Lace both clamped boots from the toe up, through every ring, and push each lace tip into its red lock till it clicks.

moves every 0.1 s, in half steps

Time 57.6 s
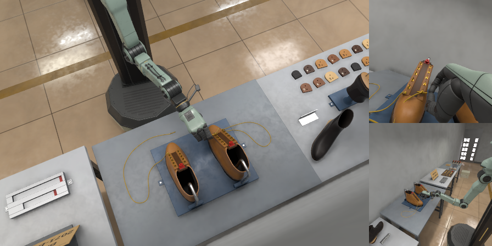C567 R526781360548578461524445420000t522546628i525567630m508552582r487550574e437776470

R511494509480518524500r500498508
R515496507480516524500m500500503
R512498503483512517500m500500503
R510504497489508511500
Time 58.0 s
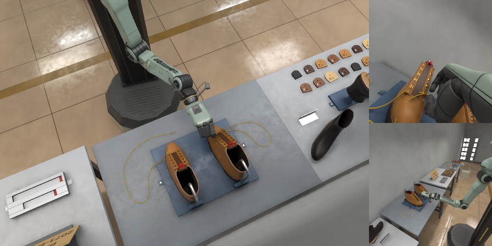C567 R528780360533578447524439425001t522542628i524571630m508552586r487548580e440776472

R505508494m500500503
R503508494
R502506496m500500502
Rt500501500
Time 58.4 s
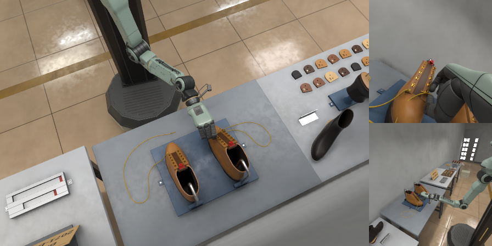C567 R529782359530578445524438426001t522541628i524571630m508552589r487548580e441775472

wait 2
Rt500502500i500498500
Rt500504500i500496500
hold
Rt500503500i501496500
Rt500503500i501496500
